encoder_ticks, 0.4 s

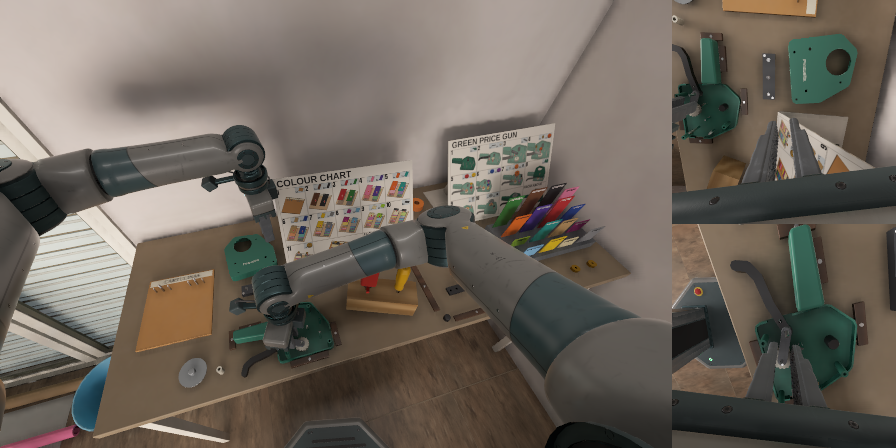R joints 62 4 -103 106 -121 86 27, 381 93 51, 0 0 -100, 98 -18 0, 19. L joints 79 33 -90 100 80 -85 0, 605 148 200, 0 0 -100, 92 38 0, 18. Torso joints 907. Base. Camera 135 -3 769, 65 -4 -76, -6 -100 0
2756,2089,881,3256,673,3021,2357,19,2952,2421,1019,3184,2959,1076,2047,18,907,0,0,2048

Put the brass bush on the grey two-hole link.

2808,2185,915,3409,717,3065,2387,25,2953,2420,1019,3184,2959,1075,2048,18,907,0,0,2048
